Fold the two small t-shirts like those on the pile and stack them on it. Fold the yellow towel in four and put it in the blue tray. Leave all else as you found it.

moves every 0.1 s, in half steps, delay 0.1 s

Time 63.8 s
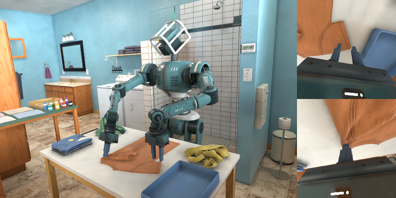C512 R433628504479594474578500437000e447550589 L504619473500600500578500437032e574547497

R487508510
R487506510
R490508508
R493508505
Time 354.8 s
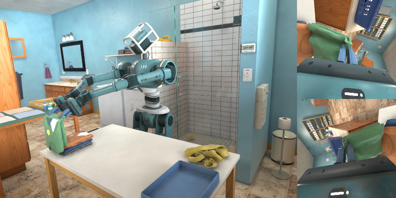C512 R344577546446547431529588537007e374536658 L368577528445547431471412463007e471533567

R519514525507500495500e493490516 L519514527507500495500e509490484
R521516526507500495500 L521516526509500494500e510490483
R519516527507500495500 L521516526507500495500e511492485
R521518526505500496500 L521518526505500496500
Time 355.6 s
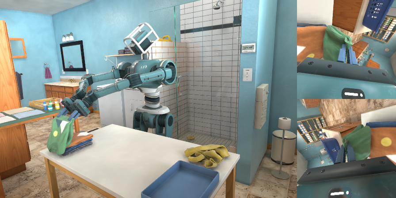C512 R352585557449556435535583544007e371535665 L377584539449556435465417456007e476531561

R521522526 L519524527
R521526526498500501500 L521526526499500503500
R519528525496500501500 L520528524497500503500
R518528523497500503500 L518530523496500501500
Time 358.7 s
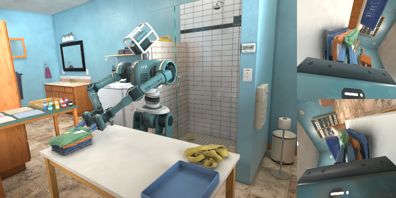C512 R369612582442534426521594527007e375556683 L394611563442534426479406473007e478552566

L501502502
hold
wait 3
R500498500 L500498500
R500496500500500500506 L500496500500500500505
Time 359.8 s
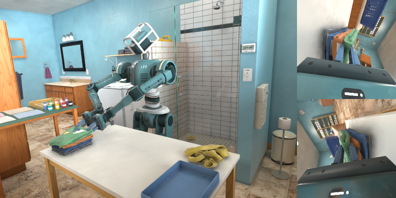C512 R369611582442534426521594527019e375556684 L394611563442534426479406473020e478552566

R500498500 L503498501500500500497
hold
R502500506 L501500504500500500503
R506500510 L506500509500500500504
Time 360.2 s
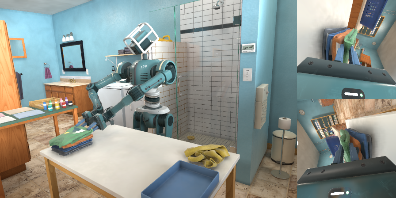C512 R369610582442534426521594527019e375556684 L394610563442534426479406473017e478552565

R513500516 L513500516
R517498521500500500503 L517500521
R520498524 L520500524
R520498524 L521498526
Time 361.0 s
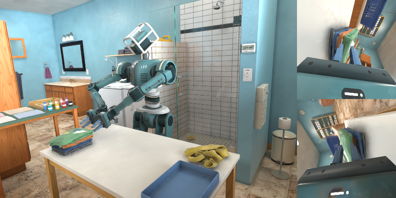C512 R376610590442535426521594527022e376556689 L401610572442535426479406472024e479553565

R511476511517500484500 L517478506518500486500e510470472
R512470508518500486504 L521472504520500485503e511466470
R510464509518500486500 L522464500518500486500
R510462509520500485500 L522462500518500486500
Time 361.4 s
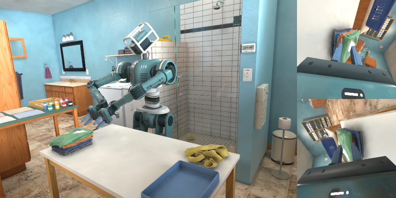C512 R378605593446548431530588538026e374551691 L405605573446548431470413462027e481548560

R510462509520500485500 L521462498517500484500
R509464507518500486503 L521462498519500484503
R509470505517500484500e490464496 L516468498518500486500
R507476506517500484500 L513474499516500487500
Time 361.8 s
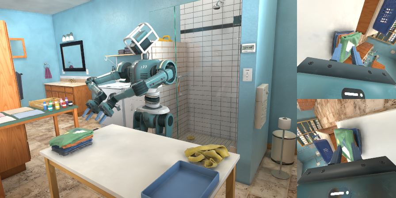C512 R380597595452563439539578550029e371543692 L409597573452563439461423451030e485541553

R503486503512500491500 L508486499510500492500
R503496501
hold
L500500500500498500500
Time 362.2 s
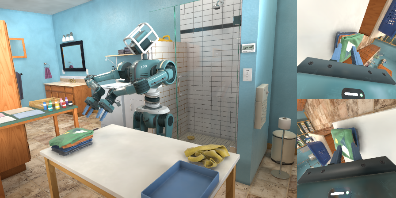C512 R381594596456571445544570556029e370539691 L411594573456571445456429445030e487539551

hold
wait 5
L497500499
hold
L500500500
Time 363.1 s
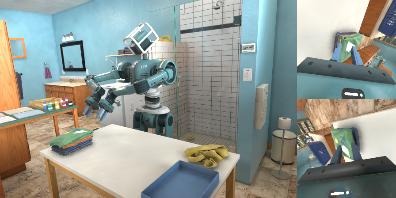C512 R381594596456571445544571556029e370539691 L411594573456571444456429444030e487539551

hold
hold
B500503500
B500506500
B500510500
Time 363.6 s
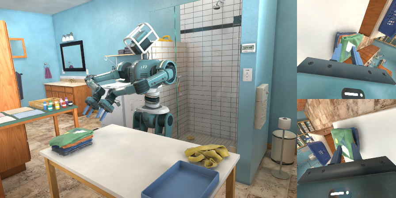C512 R382594595456571445544571556029e371539690 L411594573456571444456429444030e487539551

B500513500
B499516500
B499518500
B499521500
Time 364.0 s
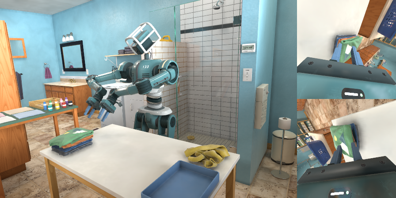C512 R386594592456571445544571556029e375539687 L415594569456571444456429444030e492539548

B500524500
B500527500
B499530500
B499532500
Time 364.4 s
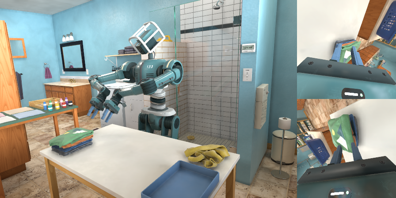C512 R394594586456571445544571556029e383539681 L423594563456571444456429444030e499539542

B499534500
B499535501
B499536501
B499537500
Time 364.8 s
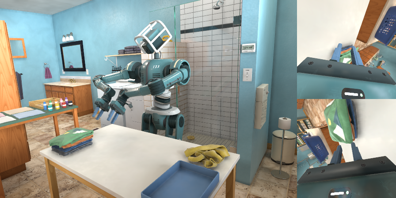C512 R405594577456571445544571556029e394539672 L435594554456571444457429444030e511539533

B499539500
B499539500
B499539500
B499540500
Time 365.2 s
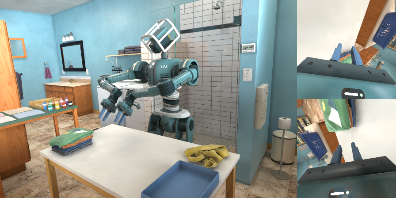C512 R418594567456571445544571556029e407539662 L448594544456571444457429444030e524539523

B499540500
B499540500
B499539500
R498500501 B499538500
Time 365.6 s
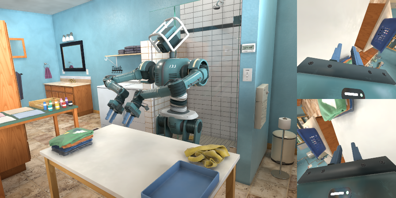C512 R432594557456571445544571556029e421539652 L462594534456571444457429444030e538539512

B500537501
B500535501
B499533500
B499531500
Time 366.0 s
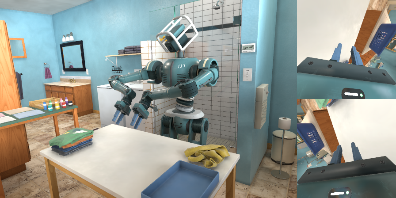C512 R444594546456571444544571556029e433539641 L474594524457571444457429444030e550539502

B499530500
B499528500
B499526500
B500522500
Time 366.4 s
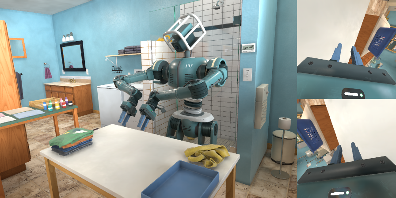C512 R455594539456571445544571556029e443539634 L485594516457571444457429444030e561539495

B500519500
B500516500
B499514500
B499510500
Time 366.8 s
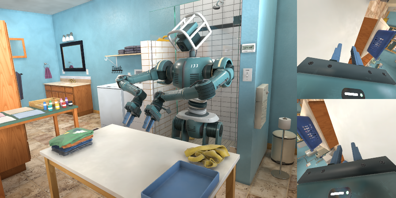C512 R461594533456571445544571556029e450539628 L491594511457571444457429444030e567539489

B500507500
B500504500
hold
hold
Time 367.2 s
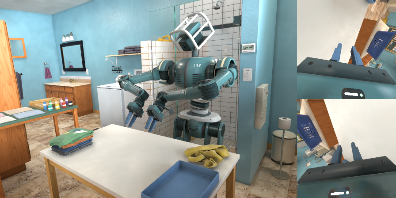C512 R464594531456571445544571556029e453539626 L494594509457571444457429444030e570539487

hold
hold
hold
R511496496507502495500 L517492493508494499500
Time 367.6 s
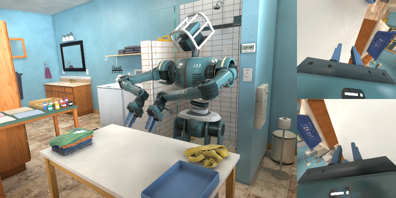C512 R464594531456571444544571556029e453539627 L494594509457571444457429444030e570539487

R524494490513502488500 L533486485517490495500
R531492485514502486500 L543482478521486494500
R533492485514504486503 L547478477521486494503
R535490484514504486500 L550474475520486496500
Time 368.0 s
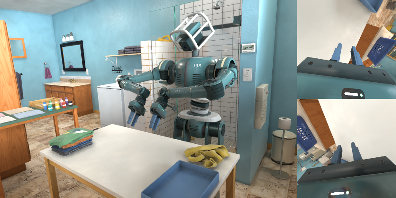C512 R469592529461578451550562560029e452538621 L501591506463578450459438433030e575538483

R538490482514502486500 L554474474520486496500
R542490481514502488500 L556476473521488494500
R544490480514502488500 L558476472521488494500
R544492480514504486500 L560480472519486494500e559488476
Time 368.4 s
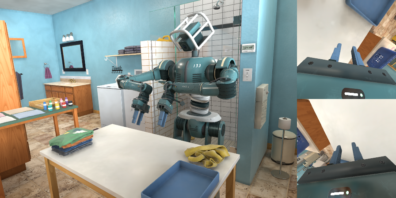C512 R478590525468586461557550565032e453537611 L513585500470586460464451421033e587536477

R546492480514504486500 L562482473519486494500e566484476
R546494480514504486500 L559486474521486494500e563490481
R546496481514502486500 L559492474519486494500
R550500480513502488500 L561498475517486493500
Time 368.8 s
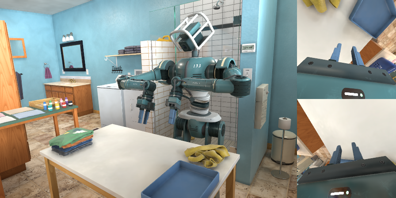C512 R487589521477593471563537568032e455537599 L526581494477593470471465411033e601534472

R557504481513504488503 L564500477517486493503
R565508480513504488500e526502440 L568502475514484492500
R572510480511504489500 L572504475514484492500
R574512481512504491500 L575506477514484492500
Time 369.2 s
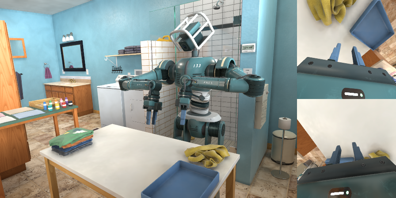C512 R500590517484597480568525569035e459538587 L540581489485597479480476405036e615534470

R577516482512504491500 L575506477514484492500
R577516482511504489500 L573506477514484492500
R577516482513504488500 L573506477514486492500
R569514485513502488500 L567504479514486492500
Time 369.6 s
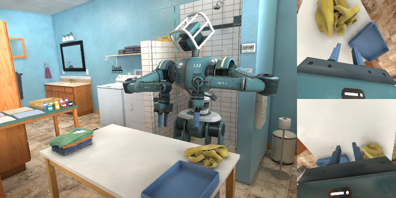C512 R517593513491599489571514569035e468541574 L556583484492599488490488401036e631534471

R565514485511502489500 L562504482514484492500
R555512487511504489500 L552504484514484492500
R546510490512504491500 L542504487512486493500
R526506494507502495500 L525502492507492495500
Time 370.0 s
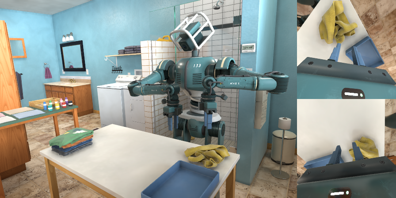C512 R530596510498600498574502568035e477544565 L568584480498600498501498400036e643533474

hold
hold
hold
hold
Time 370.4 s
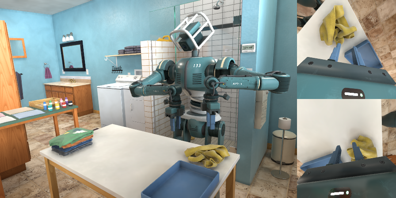C512 R532596510500600500574500567035e479545563 L570584480500600500503500400036e646533475

hold
R505504496500492500500 L510506504500516500500
R512510491500482500500 L522512511500532500500
R517514489500478500500 L532516515500538500500
R519514488500478500503 L535518516500540500500
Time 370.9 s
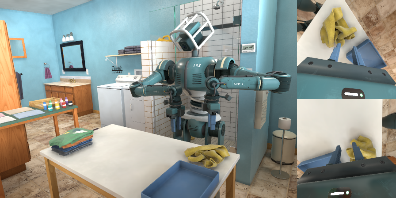C512 R533597509500600500570500572035e480545562 L573585481500600500492500400036e648533476

R519516488500480500500 L535518516500540500500
R519516488500480500500 L537520517500540500500
R519518488500480500500 L538522519500540500500
R521518487499478498500 L540522519499540498500
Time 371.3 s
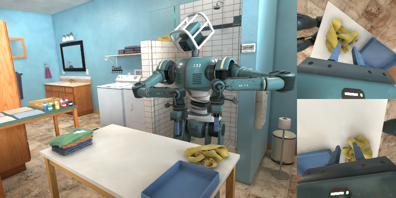C512 R537601506500600500558500582038e484546559 L580589484499600500463500407036e656532480

R521520487499478498500 L538524519500538500500
R519520488498478501500 L535524518500538500500
R517520489498480501500 L533526517500540500500
R516522491500480500500 L530528516500540500500
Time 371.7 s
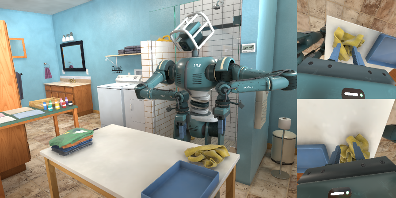C512 R541605503500600500544500590038e488547557 L588594488500600500438500422036e663531484

R514524492500482500500 L526532516500536500500
R513526495500482500500 L524536516500534500500
R513528495500484500500 L523542514500532500500
R513530495500484500500 L522548513500532500500
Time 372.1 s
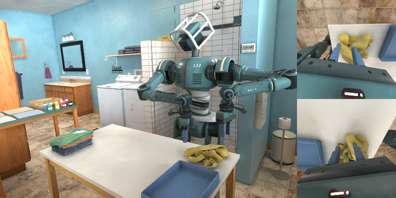C512 R544610502500600500530500595038e492549555 L594601492500600500418500442036e668531488

R511530496500484500500e511504496 L520550513500532500500
R509530496500484500500 L518546512500532500500
R509526496498484501500 L515540511499532498500
R510520498500486500500 L514532507499530498500
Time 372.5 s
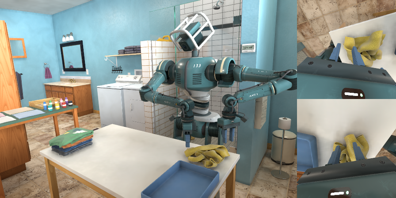C512 R547616501500600500519500598038e495551554 L598611494500600500407500463036e670532490

R506512498500490500500 L509520505500520500500
hold
hold
hold
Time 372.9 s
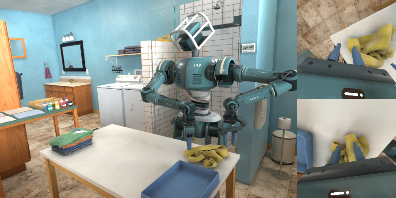C512 R548619500500600500511500599038e497552554 L600616496500600500403500478036e670533490

hold
R495504498500514500503 L499508496500488500500
R492512497500528500500 L498518494500476500500
R491516495500534500500 L498524494500472500500
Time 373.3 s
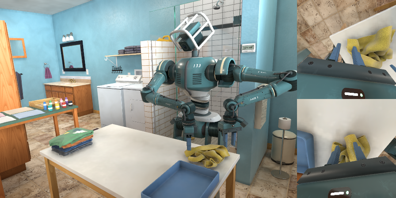C512 R547620500500600500518500598041e497552554 L600617495500600500404500472036e670533490

R492516497500532500500 L500524494500474500500
R494516496500526500500 L500522496500480500500
R497518497500516500500 L499522498500486500500
R500520500500508500500 L499524498e491506493
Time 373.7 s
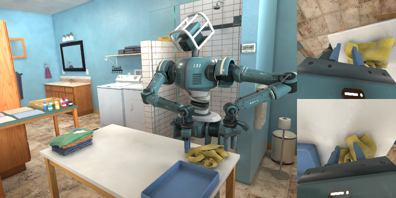C512 R546624499500600500538500592041e497555555 L600622494500600500410500456036e668535489

R500520500 L500524500e490502491
R500520500 L499522498e491508495
R500520500 L500522500e494508496
R500520500 L500520500
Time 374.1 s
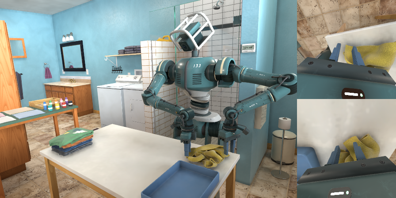C512 R546628499500600500540500592041e498557555 L600627494500600500411500454036e666536487

R500518500 L500518500
R500516500 L500518500
R500514500 L500514500
L502510499
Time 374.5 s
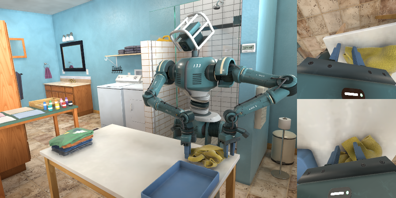C512 R546631499500600500540500592042e499559556 L600631494500600500411500454035e665538487

R498510501500500500500 L502508499
hold
hold
R499510503 L499508498
R500510504498500501495 L497508497501500497495
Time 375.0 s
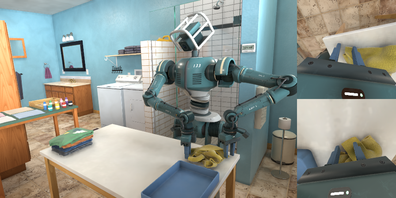C512 R546631499500600500540499592041e500559556 L600631494499600500411499454035e665538487

R502510506 L496506495
R500510506499500503494 L497508497501500497494
R501510508 L496508495
R500510506501500502494 L497506497501500497495
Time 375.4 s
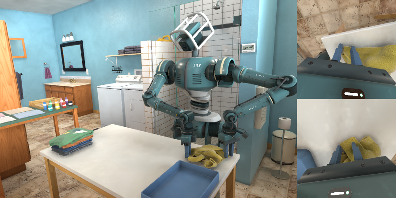C512 R547631501501600500540500592031e499559556 L598631493499600500411499454025e664539486

R501510508 L496506495
R500510506498500501494 L497508497501500497493
R501510508 L494508496
R500510506501500502494 L496506495501500497493
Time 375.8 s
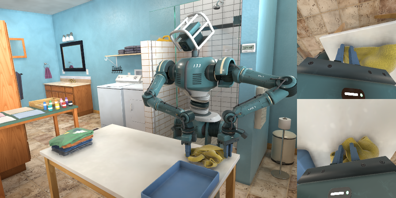C512 R547631502500600500540500592019e498559557 L597631493499600500411499454013e663539486

R501510508501500502500 L496508495499500498493
R500510506500500500493 L501508497
R500510506500500500493
hold
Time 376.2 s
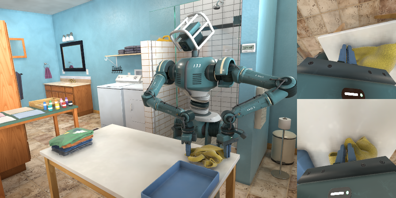C512 R548631503501600500540500592005e498560557 L597631492500600500411500454004e662540485

hold
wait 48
R499496503501502502500 L501496497502498499500
R497484503 L499484498502494499500
R498472505500502500500 L497472499500494500500
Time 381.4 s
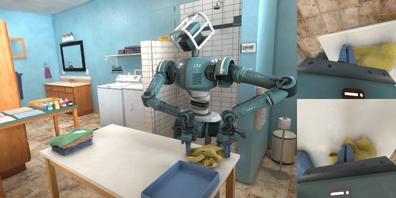C512 R548631503500600500540500591003e497560557 L597630492500600500411500454004e663539485

R498464505500504500500e486478497 L498464501500494500500
R498460505 L497462499500494500500
R500458504500502500500 L497460497500494500500
R498460505500502500500 L496462500500494500500
